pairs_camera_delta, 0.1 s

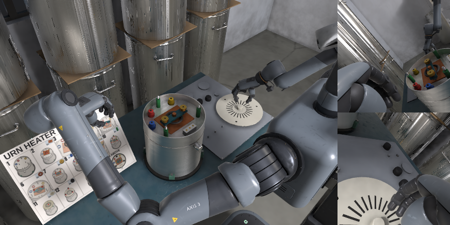R 362 -63 1369, 0 71 70, -95 -23 23, 34, tips 16 22 124, 26 72 125, 6 72 125, -13 40 67. L -197 17 860, 18 46 87, -49 81 -33, 20, tips 17 -29 123, 25 -65 125, 6 -65 124, -14 -66 121. Base. Camera 991, 0 -71 -70

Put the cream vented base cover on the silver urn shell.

R: position x=-7 y=+16 z=+13 rotation rx=+0.0 ry=-0.1 rz=+0.0 grip=+1 thumb thumb_x=+0 thumb_y=+0 thumb_z=+0 index index_x=+0 index_y=+0 index_z=+0 middle middle_x=+0 middle_y=+0 middle_z=+0 ring ring_x=+0 ring_y=+0 ring_z=+0 | L: position x=+0 y=+0 z=+0 grip=+1 thumb thumb_x=+0 thumb_y=+1 thumb_z=+0 index index_x=+0 index_y=+0 index_z=+0 middle middle_x=+0 middle_y=+0 middle_z=+0 ring ring_x=+0 ring_y=+0 ring_z=+0 | base forward=+0 left=+0 turn_left=+0.0
